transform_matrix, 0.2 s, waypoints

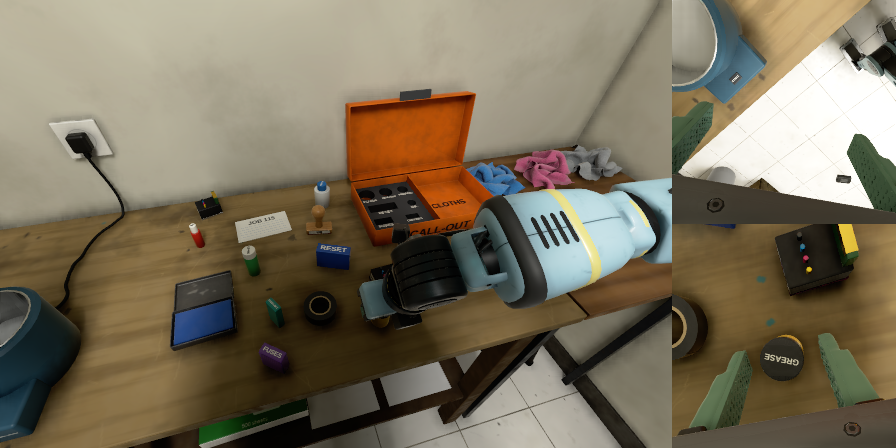R 468 -138 846, 37 4 -93, 10 -99 0, 55. L 341 379 1051, 0 1 -100, -76 -65 0, 110. Base. Head -9 43. Camera 197 -12 1314, 72 -11 -68, -15 -99 0
right matrix: 0.923 0.100 0.371 0.468 0.091 -0.995 0.042 -0.138 0.374 -0.005 -0.928 0.846; gripper: 0.055
left matrix: 0.654 -0.757 -0.002 0.341 -0.757 -0.654 0.005 0.379 -0.005 -0.002 -1.000 1.051; gripper: 0.110
base: 0.000 0.000 0.000
head: -0.151 0.751

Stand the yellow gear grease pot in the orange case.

right matrix: 0.926 0.100 0.363 0.468 0.090 -0.995 0.045 -0.138 0.366 -0.009 -0.931 0.842; gripper: 0.056
left matrix: 0.648 -0.761 0.010 0.341 -0.761 -0.648 0.005 0.379 0.003 -0.011 -1.000 1.051
head: -0.150 0.756
